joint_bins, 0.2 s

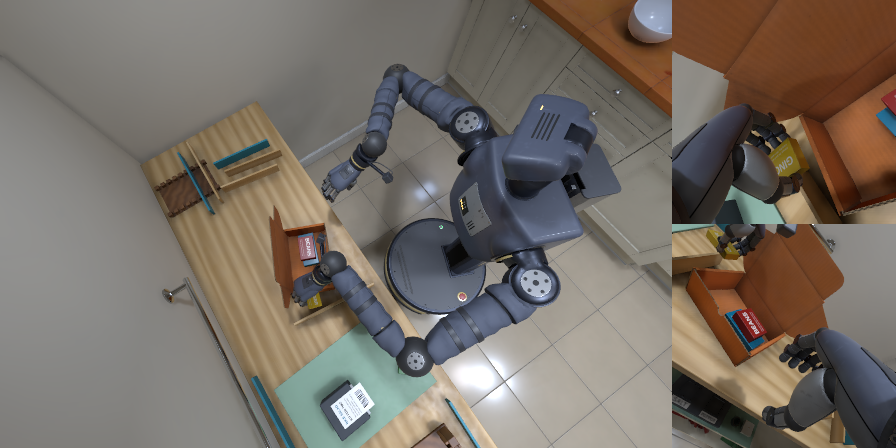R joints 56 64 -56 135 49 -71 41, 468 -191 993, 16 -2 -99, 89 43 14, 60, tips 15 9 125, 21 84 126, 4 84 126, -12 84 122, -28 87 110. L joints 77 24 -81 88 42 -89 62, 623 107 936, -7 20 -98, -100 -8 5, 40, tips 15 -20 124, 21 -75 125, 4 -75 125, -13 -74 121, -28 -72 109. Torso joints 689. Base. Camera 512 248 1995, -1 -31 -95, -98 18 -5

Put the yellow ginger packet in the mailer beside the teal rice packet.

128 128 128 128 128 128 128 159 128 128 128 128 128 128 128 128 128 128 128 128 128 128 128 127 107 127 114 125 128 127 69 128 128 128 128 128 128 128 128 128 128 128 128 128 128 128 128 128 128 128
